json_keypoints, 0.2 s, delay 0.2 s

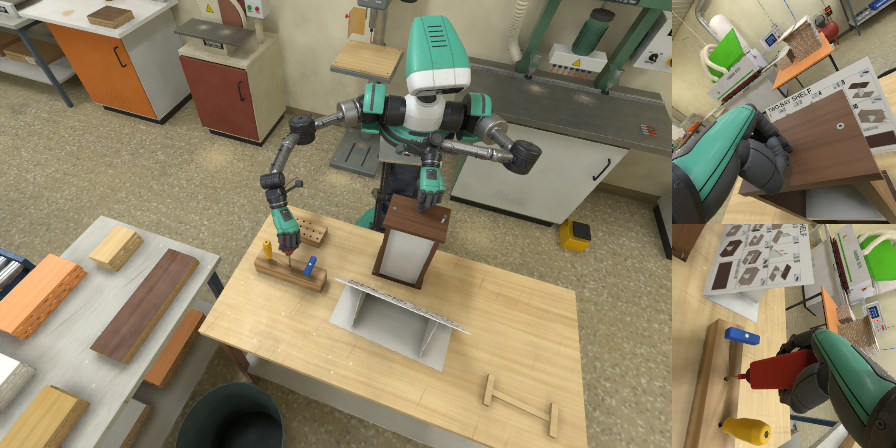R 628 -450 231, 25 -19 -95, 67 74 3, 28, tips 3 28 122, 26 77 126, 4 66 124, -12 63 121, -27 66 109. L 512 -15 350, 33 0 -94, -94 -5 -33, 0, tips 21 -44 80, 17 -51 125, 6 -43 74, -10 -40 66, -22 -39 60. Base. Camera 1261 -233 1209, -60 -5 -80, -12 99 3
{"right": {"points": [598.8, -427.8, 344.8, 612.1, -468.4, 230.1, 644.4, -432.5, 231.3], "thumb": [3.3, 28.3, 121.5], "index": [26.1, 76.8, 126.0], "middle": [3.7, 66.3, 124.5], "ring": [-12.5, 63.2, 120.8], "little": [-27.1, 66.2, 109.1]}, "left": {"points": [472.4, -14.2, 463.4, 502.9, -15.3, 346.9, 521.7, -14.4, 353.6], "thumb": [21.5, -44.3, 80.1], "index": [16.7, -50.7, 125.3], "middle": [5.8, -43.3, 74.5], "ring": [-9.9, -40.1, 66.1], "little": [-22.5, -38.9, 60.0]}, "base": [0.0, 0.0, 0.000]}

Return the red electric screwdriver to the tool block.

{"right": {"points": [602.9, -428.1, 331.1, 620.7, -463.1, 216.5, 643.1, -438.2, 217.3], "thumb": [6.4, 39.5, 118.8], "index": [22.9, 63.1, 123.3], "middle": [4.4, 65.6, 124.0], "ring": [-12.5, 63.3, 120.8], "little": [-27.0, 66.3, 109.1]}, "left": {"points": [481.4, -14.7, 443.8, 507.9, -14.0, 326.3, 527.0, -13.1, 332.3], "thumb": [21.7, -44.8, 80.9], "index": [15.8, -58.1, 126.1], "middle": [5.8, -43.3, 74.4], "little": [-22.9, -38.1, 60.4]}}
